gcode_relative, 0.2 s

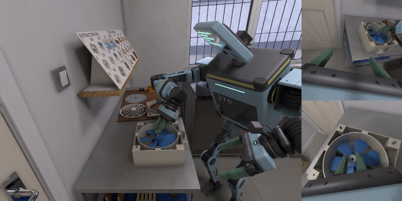R 571 -100 127, 67 2 -74, 4 -100 0, 25. L 550 259 219, 47 -61 -64, -79 -61 1, 110. Base. Camera 910 456 606, -44 -79 -43, -86 51 -6

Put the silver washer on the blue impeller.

T1 G91 G1 X0.1 Y0.5 Z-10.9 A0.0 B0.0 C0.0 S21.2
